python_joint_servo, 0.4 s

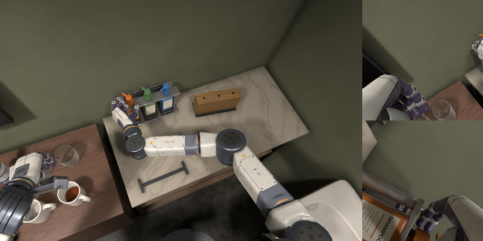R joints 67 4 -91 70 -14 -67 16, 733 18 171, 77 -60 -22, 62 78 1, 42, tips 15 19 124, 24 76 125, 6 76 126, -10 42 57, -22 40 52. L joints 83 76 -61 124 75 -77 49, 499 300 347, 7 -11 -99, -100 0 -7, 24, tips 15 -27 124, 21 -66 126, 4 -66 125, -13 -67 121, -28 -69 110. Torso joints 723. Camera 219 86 1055, 37 -24 -90, -39 -92 8
right.servo_j([1.176, 0.075, -1.596, 1.214, -0.249, -1.167, 0.273])
right.gripper.move(0.042)
right.move_thumb(0.015, 0.019, 0.124)
right.move_index(0.024, 0.076, 0.125)
right.move_middle(0.006, 0.076, 0.126)
right.move_ring(-0.010, 0.042, 0.057)
right.move_little(-0.022, 0.040, 0.052)
left.servo_j([1.453, 1.332, -1.069, 2.159, 1.304, -1.342, 0.862])
left.gripper.move(0.024)
left.move_thumb(0.015, -0.027, 0.124)
left.move_index(0.021, -0.066, 0.126)
left.move_middle(0.004, -0.066, 0.125)
left.move_ring(-0.013, -0.067, 0.121)
left.move_little(-0.028, -0.069, 0.110)
torso.move(0.723)

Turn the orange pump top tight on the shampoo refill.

right.servo_j([1.178, 0.070, -1.592, 1.235, -0.244, -1.192, 0.261])
right.gripper.move(0.044)
right.move_thumb(0.015, 0.017, 0.124)
right.move_middle(0.006, 0.077, 0.126)
right.move_ring(-0.010, 0.041, 0.062)
right.move_little(-0.022, 0.039, 0.058)
left.move_index(0.021, -0.067, 0.126)
left.move_little(-0.027, -0.069, 0.110)
